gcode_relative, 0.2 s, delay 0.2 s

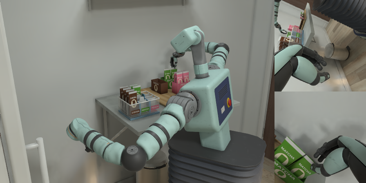R 498 -645 169, 6 -4 -100, 81 -58 7, 13, tips 13 27 104, 20 52 105, 5 52 105. L 433 375 21, 32 -16 -93, 23 97 -8, 13, tips 12 -27 104, 21 -53 105, 5 -52 105. Base. Camera -340 1252 701, 49 -80 -33, -86 -51 -2

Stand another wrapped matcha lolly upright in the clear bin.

T1 G91 G1 X-0.3 Y-0.4 Z-0.7 A0.0 B0.0 C0.0 S0.0
T1 M100 (thumb) 0.1 2.8 0.0
T1 M100 (index) 0.1 -4.9 0.2
T1 M100 (middle) 0.0 -3.1 0.1
T2 G91 G1 X0.0 Y0.0 Z0.0 A0.0 B0.0 C0.0 S13.9
